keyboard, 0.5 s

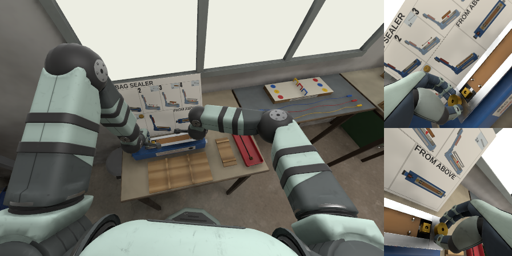R 36 653 393, -2 100 0, 31 0 95, 19, tips 11 22 104, 21 54 105, 5 54 105, -9 36 48. L -210 653 342, 0 100 0, 17 0 -99, 19, tips 15 -23 104, 20 -54 105, 5 -55 105, -8 -35 48. Base. Head 4 57. Camera 758, 0 84 54, 100 0 0

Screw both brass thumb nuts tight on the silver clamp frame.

R> d2 s2 q45 z11 thumb 1 -8 0 index 1 7 0 middle 0 8 0 ring 0 0 1 L> d2 r1 q45 j1 z12 thumb -1 8 0 index -1 -8 1 middle 1 -7 0 ring 0 0 2
